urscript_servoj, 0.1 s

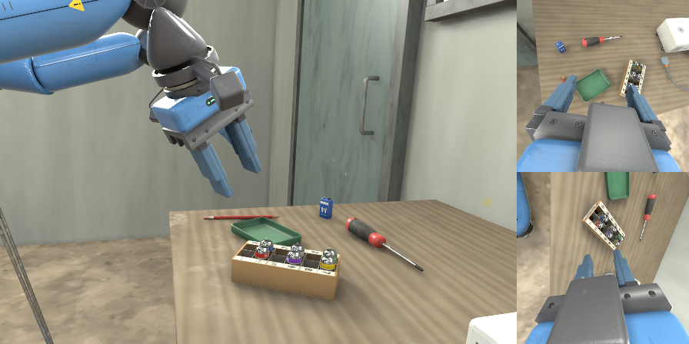R joints 12 -18 124 16 -80 -117, 417 -225 185, 47 18 -86, 83 22 51, 40. L joints -25 -5 110 7 -59 -6, 508 -4 208, 61 -39 -69, -51 -86 3, 94. Torso joints 820. Camera 255 -646 286, 41 89 -21, 91 -41 3
servoj([0.2120, -0.3217, 2.1647, 0.2871, -1.3921, -2.0429]) # right
rq_move(147) # right
servoj([-0.4278, -0.0921, 1.9152, 0.1164, -1.0215, -0.1119]) # left
rq_move(0) # left
set_torso([0.820])

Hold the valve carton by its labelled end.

servoj([0.2046, -0.2433, 2.0953, 0.3233, -1.4473, -1.8937]) # right
servoj([-0.4775, -0.1089, 1.8941, 0.1047, -1.0020, -0.0975]) # left
